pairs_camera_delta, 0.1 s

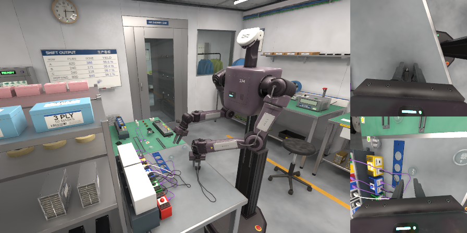R 7 199 1288, -41 90 18, 72 19 67, 26. L 155 352 1219, 2 82 58, 100 -1 -1, 26. Base. Camera 790, -2 -93 -36

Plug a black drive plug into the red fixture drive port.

R: position x=+0 y=+0 z=+0 | L: position x=-5 y=+0 z=+0 rotation rx=+0.0 ry=+0.0 rz=-0.1 grip=+1 | base forward=+0 left=+0 turn_left=+0.0
